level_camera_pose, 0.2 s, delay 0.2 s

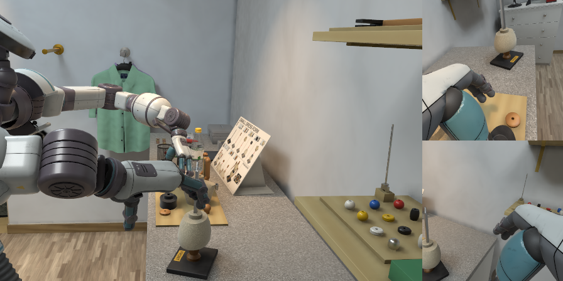R -77 336 724, 12 85 52, 90 -31 29, 119, tips 21 -14 152, 30 130 154, 6 130 155. L -123 532 1432, -27 93 -23, -64 0 77, 100, tips 21 3 153, 34 -118 155, 9 -118 154. Base. Camera 660, 1 25 97, 100 -5 0
R481584431512585552590469529119t500500500i500500500m500500500 L469633608473593477436500577100t500500500i500500500m500500500 B500500500

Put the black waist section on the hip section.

L466642613469592476438500579100t500500499i500501499
